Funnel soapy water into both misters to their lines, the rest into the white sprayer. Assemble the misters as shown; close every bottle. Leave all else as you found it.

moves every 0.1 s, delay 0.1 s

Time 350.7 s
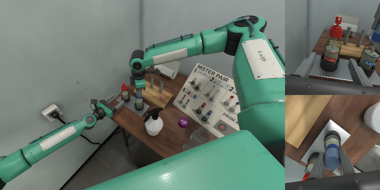C549 R496622362500600500522500402031e583537351 L462640367555512582583500444072e374611252 E482549

R500507499500500500515
hold
R500501499
hold
R501497499
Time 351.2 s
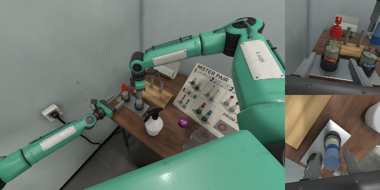C549 R496624362500600500522500402046e583538351 L462640367555512582583500444072e374611252 E482549

R503486500
R507478502500499500510
R516487506500493500500e513494496
R527504509500487500500e521501494
R534517512500483500500
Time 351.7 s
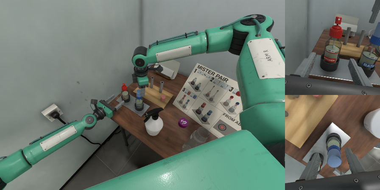C549 R501620364500600500528500404056e587536350 L463640367555512582583500444072e375612252 E482549

R537523513500482500500
R538525514500482500500
R538525513500482500500
R538524513500482500500e522510491
R538524514501482500500
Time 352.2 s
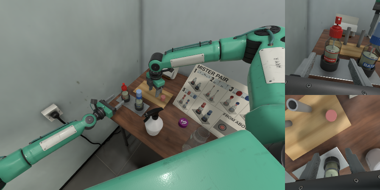C549 R519632372500600500557500418056e601542346 L462640367555512582583500444072e374611252 E482549

R537524514501483500500
R535524512500483499500
R522514508500489499500
hold
R500498499
